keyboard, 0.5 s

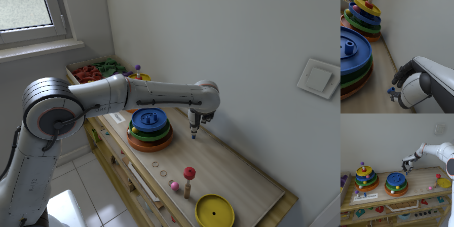R 119 592 664, 1 100 1, 17 -1 99, 20, tips 22 46 176, 34 87 178, 9 88 178, -14 57 94, -31 55 84. Base. Camera 663, 1 61 79, 100 -2 0

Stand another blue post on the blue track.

> d2 f26 w3 x1
